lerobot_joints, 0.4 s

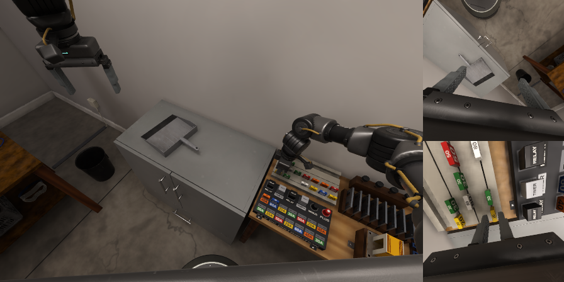R joints 61 36 -91 69 -64 -15 63, 527 -340 58, 0 0 -100, -83 55 0, 21. L joints 132 28 -129 93 -72 36 148, 552 288 508, 0 0 -100, 0 100 0, 110. Torso joints 917. Base. Camera 125 -4 806, 62 -3 -79, -5 -100 0
{"right_j1.pos": 61.4, "right_j2.pos": 36.1, "right_j3.pos": -91.3, "right_j4.pos": 69.2, "right_j5.pos": -64.2, "right_j6.pos": -14.6, "right_j7.pos": 63.4, "right_grip.pos": 19, "left_j1.pos": 132.2, "left_j2.pos": 27.8, "left_j3.pos": -129.2, "left_j4.pos": 92.9, "left_j5.pos": -71.7, "left_j6.pos": 35.6, "left_j7.pos": 148.0, "left_grip.pos": 100, "t1.pos": 917.1, "forward.pos": 0.0, "left.pos": 0.0, "turn_left.pos": 0.0}

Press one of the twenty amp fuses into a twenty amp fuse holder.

{"right_j1.pos": 59.7, "right_j2.pos": 34.8, "right_j3.pos": -91.8, "right_j4.pos": 65.9, "right_j5.pos": -61.8, "right_j6.pos": -14.3, "right_j7.pos": 61.3, "right_grip.pos": 19, "left_j1.pos": 132.2, "left_j2.pos": 27.8, "left_j3.pos": -129.2, "left_j4.pos": 93.0, "left_j5.pos": -71.7, "left_j6.pos": 35.6, "left_j7.pos": 148.0, "left_grip.pos": 100, "t1.pos": 917.1, "forward.pos": 0.1, "left.pos": 0.0, "turn_left.pos": 0.0}
